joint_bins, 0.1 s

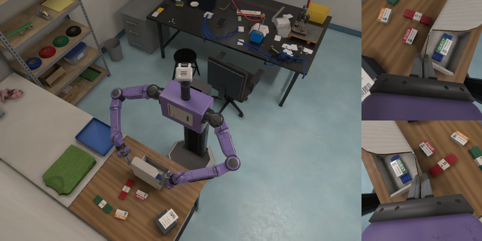R joints 60 68 103 106 88 49 -57, 531 -202 163, 31 60 -74, 92 -39 7, 7. L joints 64 52 100 104 74 50 -41, 537 84 163, 27 -62 -74, -94 -32 -7, 7. Torso joints 815. Base. Camera 901 524 1800, -45 -30 -84, -51 86 -4

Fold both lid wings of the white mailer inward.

127 131 126 137 109 120 160 13 125 130 128 137 103 125 161 14 128 128 128 128
